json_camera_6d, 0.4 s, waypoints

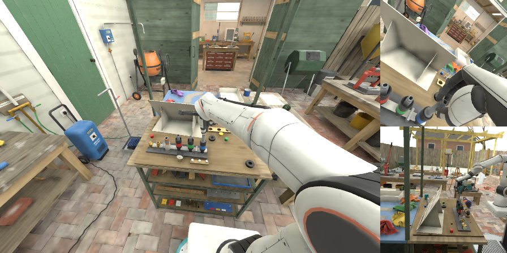R 82 24 742, 2 74 67, 23 -66 72, 10, tips 22 51 176, 34 82 178, 9 82 178, -14 61 79, -31 59 72. Base. Head 6 40. Camera 712, 0 -77 -64
{"arm": {"position": [0.082, 0.024, 0.742], "rotation": [-0.974, -0.136, 0.181, 0.225, -0.661, 0.715], "gripper": 0.010, "thumb": [0.022, 0.051, 0.176], "index": [0.034, 0.082, 0.178], "middle": [0.009, 0.082, 0.178], "ring": [-0.014, 0.061, 0.079], "little": [-0.031, 0.059, 0.072]}, "base": [0.000, 0.000, 0.000], "head": [0.113, 0.692]}

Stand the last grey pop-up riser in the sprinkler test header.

{"arm": {"position": [0.083, 0.028, 0.745], "rotation": [-0.974, -0.137, 0.181, 0.226, -0.661, 0.715], "gripper": 0.000, "thumb": [0.021, 0.063, 0.173], "index": [0.033, 0.077, 0.176], "middle": [0.009, 0.076, 0.175], "ring": [-0.015, 0.061, 0.079], "little": [-0.030, 0.059, 0.073]}, "base": [0.000, 0.000, 0.000], "head": [0.112, 0.692]}
